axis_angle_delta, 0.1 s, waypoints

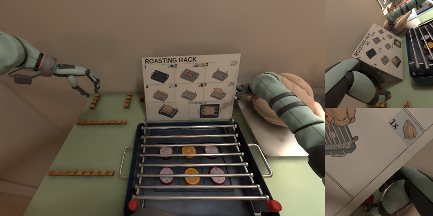R 736 -179 43, -1 4 -100, 97 26 0, 36, tips 13 15 104, 18 64 105, 3 64 105. L 438 365 253, -5 -19 -98, -77 63 -8, 18, tips 13 -24 105, 18 -54 105, 4 -54 106. Base. Head 16 37. Camera 185 25 533, 63 22 -75, 27 -96 -6

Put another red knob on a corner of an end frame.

right position: -0.1 0.2 0.0; rotation: -0.26 -0.06 0.96 5.7; thumb: 0.0 0.0 0.0; index: 0.0 0.1 0.1
left position: 0.0 0.0 0.0; rotation: -0.05 0.07 -1.00 0.5; gripper: 1.7; thumb: 0.0 0.0 0.0; index: 0.1 0.1 -0.1; middle: 0.0 0.0 0.0
base: 0.1 0.0 0.1
head: -0.5 0.4
